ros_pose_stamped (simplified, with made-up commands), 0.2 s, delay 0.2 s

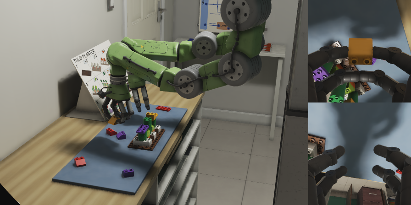R 501 -182 85, -23 -8 -97, 33 -94 0, 43, tips 18 -29 146, 18 29 146, -18 29 146, -18 -29 147. L 524 53 102, 1 1 -100, 87 -49 0, 25, tips 19 21 131, 18 -20 131, -18 -5 125, -18 7 126. Base. Camera -14 1462 724, 26 -90 -34, -96 -28 1
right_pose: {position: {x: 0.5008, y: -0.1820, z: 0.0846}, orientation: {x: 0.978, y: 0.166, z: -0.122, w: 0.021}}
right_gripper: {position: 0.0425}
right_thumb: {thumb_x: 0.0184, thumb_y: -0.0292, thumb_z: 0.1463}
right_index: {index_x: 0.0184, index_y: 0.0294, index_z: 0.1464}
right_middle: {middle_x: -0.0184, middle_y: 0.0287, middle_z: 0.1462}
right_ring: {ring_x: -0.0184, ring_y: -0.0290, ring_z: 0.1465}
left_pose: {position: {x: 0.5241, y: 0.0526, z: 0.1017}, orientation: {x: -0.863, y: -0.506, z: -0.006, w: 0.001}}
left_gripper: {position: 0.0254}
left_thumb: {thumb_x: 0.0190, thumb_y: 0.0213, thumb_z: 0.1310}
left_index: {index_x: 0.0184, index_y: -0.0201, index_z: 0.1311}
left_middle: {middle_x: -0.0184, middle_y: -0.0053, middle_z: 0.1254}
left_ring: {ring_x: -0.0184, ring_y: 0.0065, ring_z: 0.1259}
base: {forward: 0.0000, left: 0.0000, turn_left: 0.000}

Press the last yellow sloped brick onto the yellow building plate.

right_pose: {position: {x: 0.4764, y: -0.2676, z: 0.0739}, orientation: {x: 0.998, y: 0.031, z: -0.058, w: 0.005}}
right_gripper: {position: 0.0426}
right_thumb: {thumb_x: 0.0184, thumb_y: -0.0295, thumb_z: 0.1463}
right_index: {index_x: 0.0184, index_y: 0.0296, index_z: 0.1464}
right_middle: {middle_x: -0.0184, middle_y: 0.0281, middle_z: 0.1462}
right_ring: {ring_x: -0.0184, ring_y: -0.0287, ring_z: 0.1466}
left_pose: {position: {x: 0.4760, y: -0.0374, z: 0.1250}, orientation: {x: -0.779, y: -0.627, z: -0.005, w: 0.005}}
left_gripper: {position: 0.0107}
left_thumb: {thumb_x: 0.0187, thumb_y: 0.0080, thumb_z: 0.1246}
left_index: {index_x: 0.0174, index_y: 0.0037, index_z: 0.1163}
left_middle: {middle_x: -0.0184, middle_y: 0.0018, middle_z: 0.1214}
left_ring: {ring_x: -0.0184, ring_y: -0.0012, ring_z: 0.1209}
base: {forward: 0.0000, left: 0.0002, turn_left: 0.000}
